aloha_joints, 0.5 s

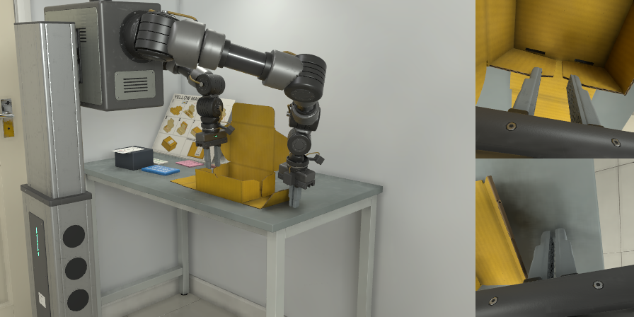R joints 73 36 -110 83 -48 -7 130, 536 -272 21, 9 17 -98, 9 -98 -16, 4. L joints 83 13 -115 88 -63 -9 78, 515 117 82, 5 0 -100, -100 -5 -5, 32. Torso joints 824. Base. Camera -687 -1454 525, 63 75 -21, 77 -64 0
[1.452, 0.223, -2.006, 1.535, -1.091, -0.149, 1.357, 0.29, 1.272, 0.633, -1.919, 1.440, -0.835, -0.120, 2.266, 0.04, 0.824, 0.000, 0.000, 0.000]

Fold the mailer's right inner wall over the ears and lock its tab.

[1.425, 0.214, -2.020, 1.490, -1.073, -0.138, 1.325, 0.31, 1.277, 0.606, -1.883, 1.491, -0.804, -0.085, 2.322, 0.13, 0.825, 0.000, 0.000, 0.000]
